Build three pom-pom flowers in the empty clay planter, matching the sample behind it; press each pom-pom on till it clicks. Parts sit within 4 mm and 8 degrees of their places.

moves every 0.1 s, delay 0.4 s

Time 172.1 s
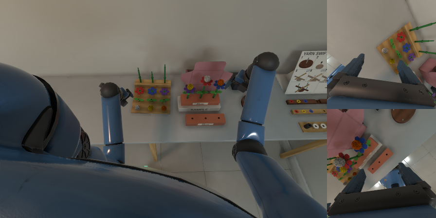C560 R588660362497599516581511443094e570632282 L445690367501593536572475564094e455654269

hold
R504501499500501500500 L500499500500497499500
R509502497501502500500 L500498500500493497500
R519505493503504499500 L501496501501486492500
R530508488504507498500 L501494502501477488500
R540511483505509498500 L502491502500468484500
R546513479506511497500 L503489502500462480500
R547513475507511497500 L503488503499458477500
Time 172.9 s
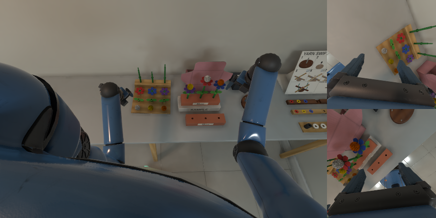C560 R590661362498599516580512442094e571633281 L445689367501593536569473568094e455654269

R545512473507511496500 L502488503498457477500
R541511472507511496500 L501488503498458477500
R537510471506510495500 L501488503498459476500
R534508471506510495500 L501488502497459476500
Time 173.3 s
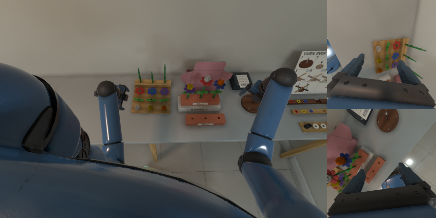C560 R607665355504597524573514433094e575638273 L446686368506592539524461589094e455654270

R531507471506510495500 L501488502495459475500
R527507470506509495500 L502487502495459475500
R524506470506508495500 L502487502494460475500
R522504471505508494500 L502488502493461474500
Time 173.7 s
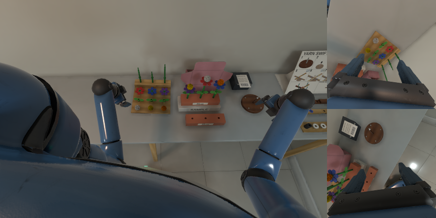C560 R627671341515593533560518422094e577644260 L447680370513589543444471578094e454654271

R519503471505508494500 L501487502493461474500
R515502472505507494500 L501487501492461474500
R512500473505506494500 L501487501492461474500
R510499474505506494500 L501486501491462474500
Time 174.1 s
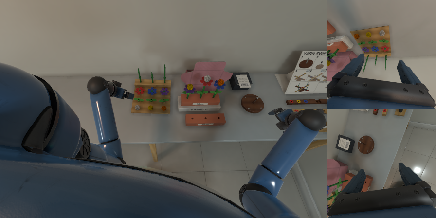C560 R639674328527588539551522417094e575649249 L448674371520587546405506530094e454654272

R508499475505506494500 L501486501490463473500
R506497476504505494500 L501486501490463473500
R504496477504505494500 L501487500489464473500
R502495478505504494500 L502487500489465472500
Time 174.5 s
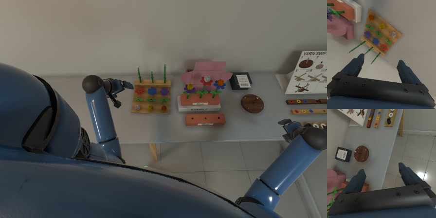C560 R645674316539582542544524414094e570652239 L448669371525583549415544470094e453654273

R500494479504504494500 L501486500488465472500
R497493481504503494500 L500486499487465472500
R496492483504503494500 L501486499487466472500
R495490484504503493500 L501486499487467471500
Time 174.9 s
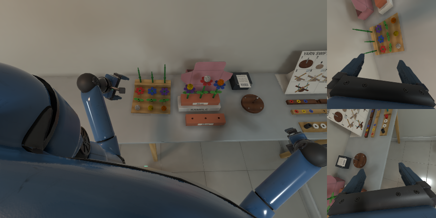C560 R648673305549575545539527412094e562654231 L449662372531579552467560427094e453654274

R493489485504502493500 L501487499486467471500
R492490487504501494500 L501488499486470474500
R493490490504501495500 L501489499488475477500
R494492494503500496500 L500492499491482483500
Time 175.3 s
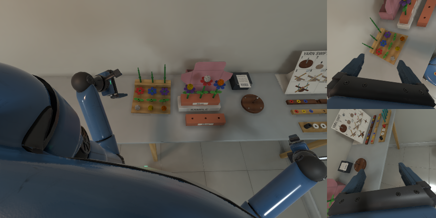C560 R647670297558567547538529412094e554654223 L449656371536575555534544417094e452654275

R496495496 L500495499494489489500
R498498498500500499500 L501497500497494495500
L501499500499498498500
hold
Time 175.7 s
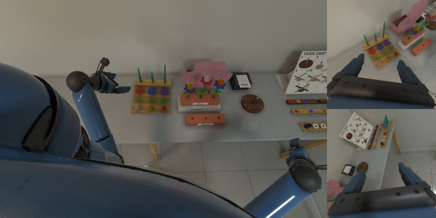C560 R643665292564559549539531413094e546654217 L450651371541571557576508436094e451654276

L500500500
hold
B502495502
B508484507
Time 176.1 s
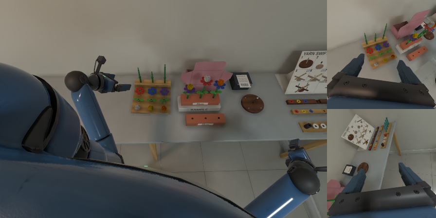C560 R643664291565557550540530413094e543653215 L450650371541571557581500442094e451654276

B515470513
B519460517
B520457518
B518462516
B512475510
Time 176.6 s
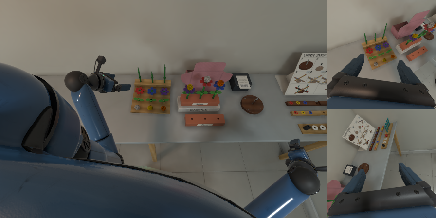C560 R644663291565557550540530413094e545653215 L451651371542570557581499442094e453654277

B504491504
hold
hold
hold
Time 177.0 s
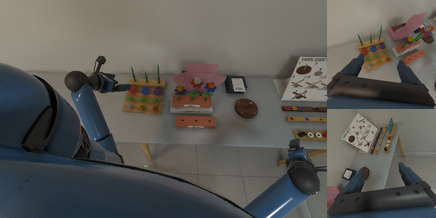C560 R641666291564558550539531413094e538653215 L448650371541571557581500442094e446654276

hold
hold
hold
hold
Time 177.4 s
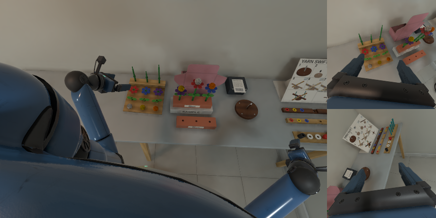C560 R644663291565557550540530413094e547653215 L451651371542570557581499442094e454654276

hold
hold
L497501500 B500500500
R501504500e500504500 L501504500e500504500
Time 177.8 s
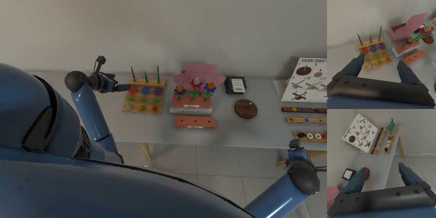C560 R642665291565558550539530413094e541653215 L449650371541571557581500442094e449654276

R503512500e500510500 L504509500e500510500
R503518500e500517500 L503515500e500517500
R501521500e500520500 L500521500e500520499
R499524500e499520499 L498526500e501521497
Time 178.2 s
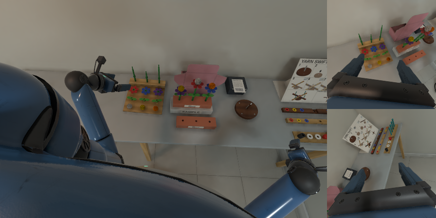C560 R643664291565557550540530413094e545653215 L450651371542570557581499442094e452654276

R498522500e499520499 L498523500e501520498
R498520500e500520500 L499520500e500520500
R500519500e500520500 L500519500e500520500
R501520500e500520500 L501519500e500520500
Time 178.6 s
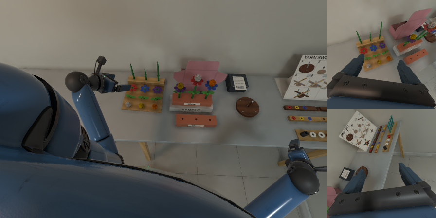C560 R642665291565558550539530413094e543652215 L449651371541571557581500442094e450653276

R501520500e500520500 L501519499e500520500
R500520500e500520500 L500519500e500520500
R500519500e500520500 L499519500e500520500
R500519500e500520500 L500520500e500520500
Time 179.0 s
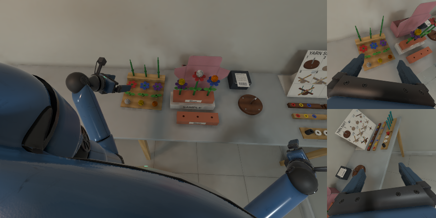C560 R643666291565557550540530413094e544653215 L450652371542571557581500442094e452654275

R500519500e500520500 L500519500e500520500
R500519499e500520500 L500519500e500520500
R500519499e500520500 L500519500e500520500
R500517500e501520501 L500516500e499520502
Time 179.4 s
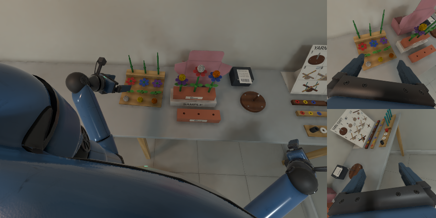C560 R643666291565557550540530413094e543652215 L450652371541571557581500442094e451653275

R500511500e502518501 L500510500e499517504
L500504500
hold
hold
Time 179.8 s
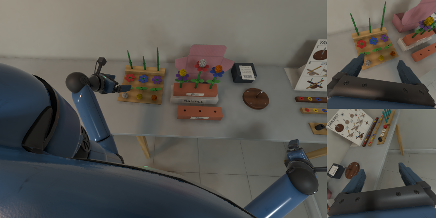C560 R643666291565557550540530413094e543653215 L450652371541571557581500442094e451654275

hold
hold
L498503512500498500460
L495507526501496500460
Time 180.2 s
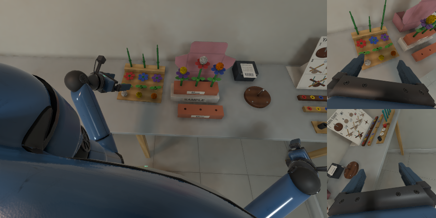C560 R643664291565557550540530413094e544653215 L450650371541571557581500442094e451654276

L493510539501495500460
L491512548501493500500
L490512553501492499460
L490512553501492499460
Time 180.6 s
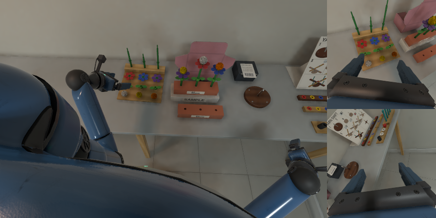C560 R643664291565557550540530413094e544653216 L449651375540570558582500443094e451653278

L490512552502492500471
L490513552502492500500
R500500500 L493515552501492500500
L495518549501493500500
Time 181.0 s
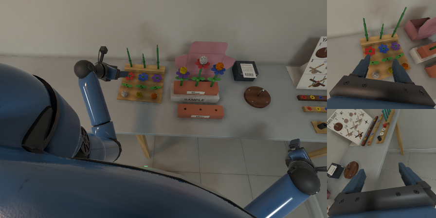C560 R643664291565557550540530413094e544653215 L445656396535569563588499452055e448651289

L499519540501495500500
L501517529
L502512517
L502507509
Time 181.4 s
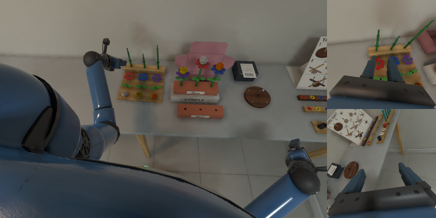C560 R643664291565557550540530413094e544653216 L442663419528568567592500462034e445646303

L501504504
L501502502
hold
hold
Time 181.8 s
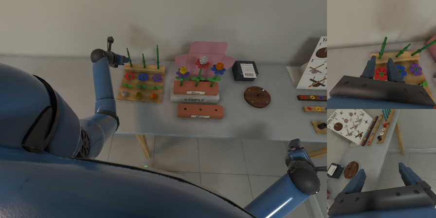C560 R643664291565558550540530413094e544653215 L442670430526568568593500465034e445641312

hold
L501505505
L503510510500499500495
L505511514
L507511517
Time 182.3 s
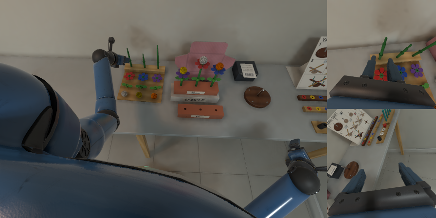C560 R643664291565557550540530413094e544653215 L443671431526568569594500465034e445640313

L506507516
L505504513
L503502509
L502501505501500500471
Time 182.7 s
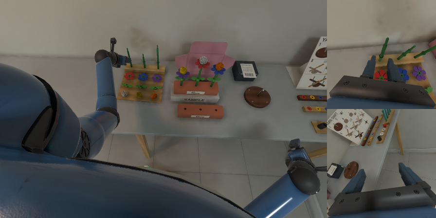C560 R643664291565557550540530413094e544653216 L444674435525568569594500466034e445638316

L502501502
L501500502
hold
hold
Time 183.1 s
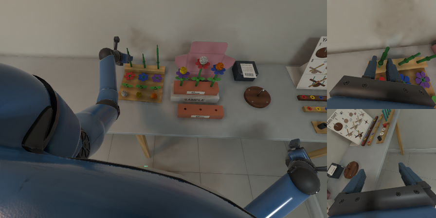C560 R643664291565557550540530413094e544653215 L446677441525568569594500466029e445634322

L500489501
L500478500
L501470499
L502467497500501500500
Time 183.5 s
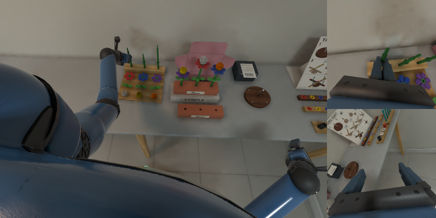C560 R643664291565557550540530413094e544653216 L447677442526568569594500465009e445634323

L508467488500503500500
L515470478500505500500
L524480467500507500500
L530489459500509500500
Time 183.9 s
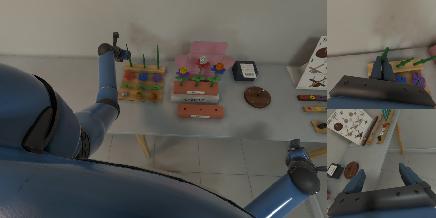C560 R643664291565557550540530413094e544653215 L447669442525567569594500466008e446634322

L532495454500511500500
L533497453500511499500
L533497454500511499500
L533497454499511500500
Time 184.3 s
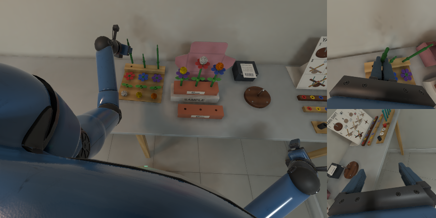C560 R643664291565557550539530413094e544653215 L453657433530568567591500459008e448638317

L533497454499511500500
L533497453500511500500
L533497453500511499500
L534497453499511499500
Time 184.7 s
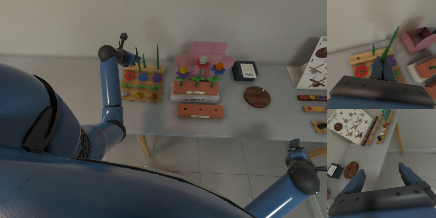C560 R643664291565557550539530413094e544653215 L467654413540567562584501446008e451646303

L535498455500511500500
L536499456500511500500
L538500457499511499500
L540501459499511499500
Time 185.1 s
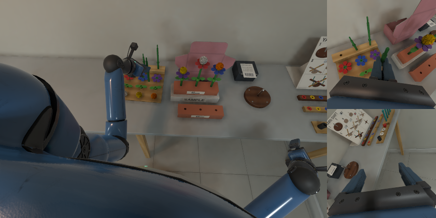C560 R643664291565557550539530413094e544653215 L480653395548567556576501435008e455651289

L542503461500511500500
L543504464500511500500
L545506468500510499500
L548508472500510499500
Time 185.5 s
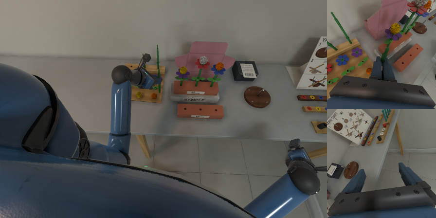C560 R643664291565557550539530413094e544653215 L497652373557567547563500422008e457654278

L550510477500510500500
L551512481500510500500
L552513484499509499500
L551513487500508499500
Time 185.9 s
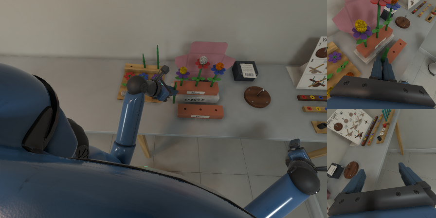C560 R643664291565557550539530413094e544653216 L516654357564567537550501413008e457654270

L544511492500506500500
L535508497500504500500
L523505501
L512502502
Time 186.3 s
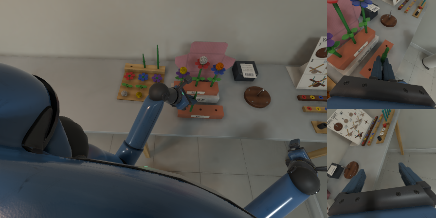C560 R643664291565557550539530413094e544653215 L539659348569567527537500407008e460654272

L506500502
L502501501
hold
L500500500
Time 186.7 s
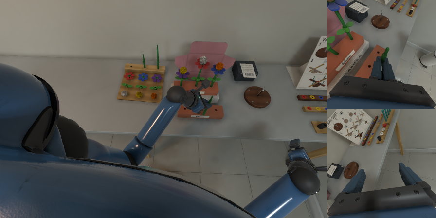C560 R643664291565558550539530413094e543653215 L554663346570567523531500405008e465653277

hold
hold
L509500505
L519501510
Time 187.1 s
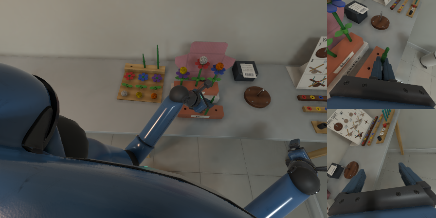C560 R643664291565557550540530413094e544653215 L556663347570567523531500405008e466653277

L526502513
L529503514
L528504515
L524504512
L514506507
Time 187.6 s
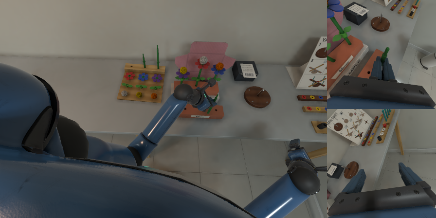C560 R643664291565557550540530413094e544653216 L562663350570567523531500405008e469652280

L504508502
L499509500
L499507500
L500507500
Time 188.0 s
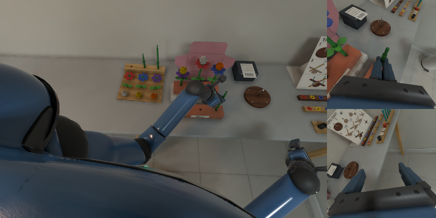C560 R643664291565558550539530413094e543653215 L573665356570567523531500405008e477649287

hold
hold
hold
L499499500500500499500
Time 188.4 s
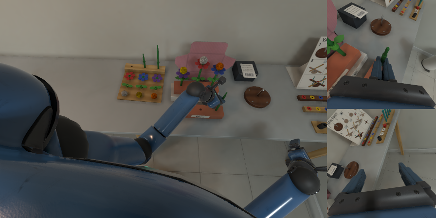C560 R643664291565557550540530413094e544653216 L574668356570567523531500405008e478649288

hold
L500503500
L500508500
L500511499
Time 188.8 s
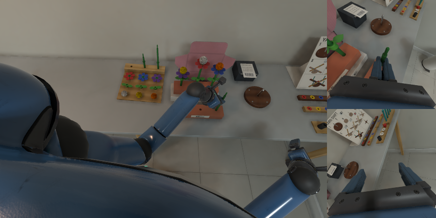C560 R643664291565557550540530413094e544653215 L574669356570567523531500405008e477649288

L500511500
L500509500500500500525
hold
hold
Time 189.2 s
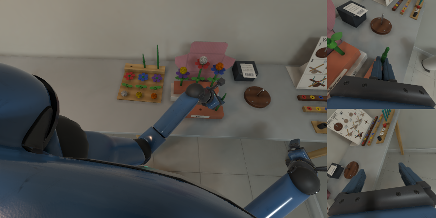C560 R643664291565557550540530413094e543653215 L573672356571567523531500405008e477649287

hold
hold
hold
hold
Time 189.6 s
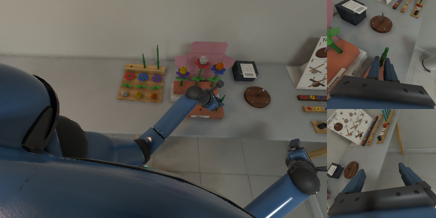C560 R643664291565557550540530413094e544653215 L573674356571567523531500405017e477649287

hold
hold
hold
L489495496
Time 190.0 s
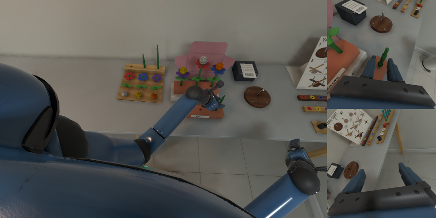C560 R643664291565557550540530413094e544653215 L573675356571567523531500405033e476649287

L477490493
L465486491
L456485491500501500500
L451491498500502501500
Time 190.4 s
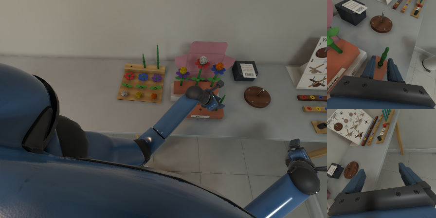C560 R643664291565557550540530413094e543653215 L573674356571567523531500405033e476649287

L449498507499503502500
L450504513499503502500
L451507516499503502500
L451508517499503502500
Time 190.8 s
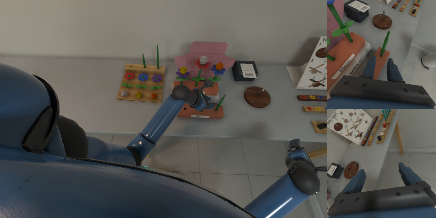C560 R643664291565557550540530413094e544653216 L556668352571567522530500405033e468652281

L451507519500504502500
L451507520500504503500
L452507523500503503500
L454507525499503502500
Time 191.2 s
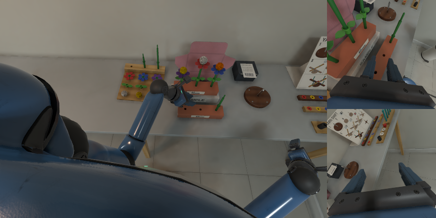C560 R643664291565557550540530413094e543653215 L534670358570569518526500403033e461653277

L456507527499503502500
L457507529500503503500
L458507531500503503500
L460507533500503502500
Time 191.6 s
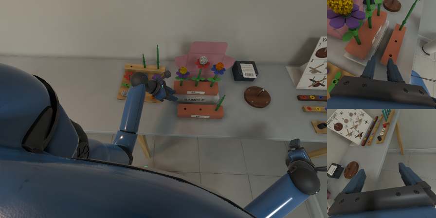C560 R643664291565557550540530413094e544653216 L513673367569571515521500402033e459653282

L461507534500503502500
L462509534500503503500
L465511533500503503500
L474515526500502502500
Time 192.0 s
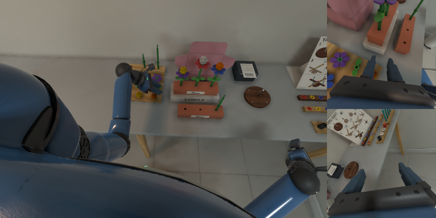C560 R643664291565557550540530413094e544653215 L494676380567573511516500401033e456650294

L485518517500501501500
L495515508
L501509503
L502506500500500501500
